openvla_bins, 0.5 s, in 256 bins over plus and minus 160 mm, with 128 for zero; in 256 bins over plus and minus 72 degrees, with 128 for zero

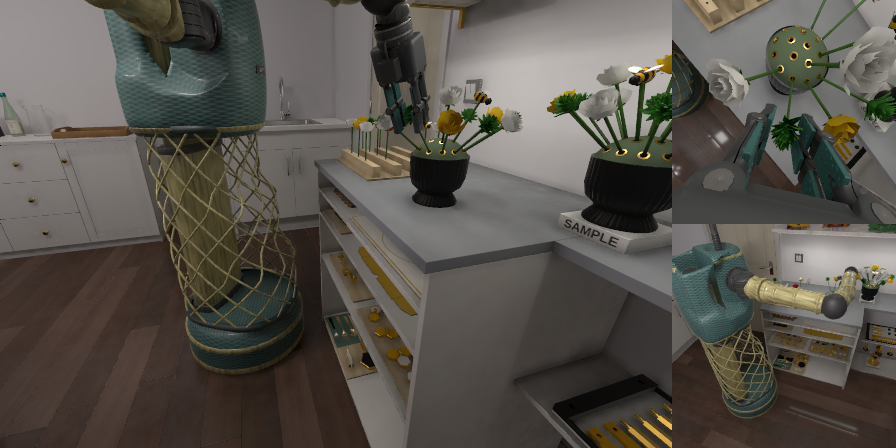R 151 -211 613, 33 73 60, 78 16 -61, 31. Base. Camera 1146, -1 -92 -40

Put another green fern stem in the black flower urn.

135 137 139 129 128 127 121 128 128 128
